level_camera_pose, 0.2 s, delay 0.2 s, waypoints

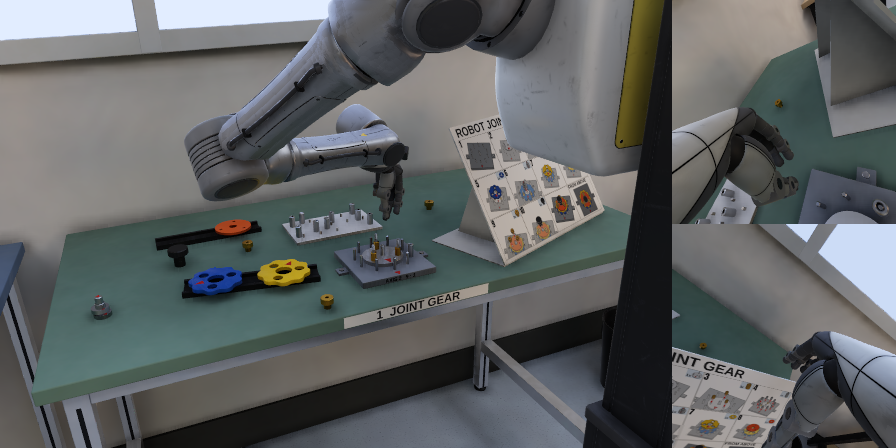R 501 162 1272, 0 100 0, -35 0 94, 104, tips 9 -10 133, 25 112 135, 7 113 135, -11 113 131. L 96 432 1146, 0 100 0, -42 0 -91, 23, tips 15 -31 134, 25 -70 136, 6 -70 135, -11 -43 71. Base. Camera 514, -2 37 93, 100 5 0
R625540568500600500465500594104t500500500i500500500m500500500r500500500 L524608536500600500458500409023t500500500i500500500m500500500r500500500 B500500500

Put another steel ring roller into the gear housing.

L516610561500600500469500405023r500500499
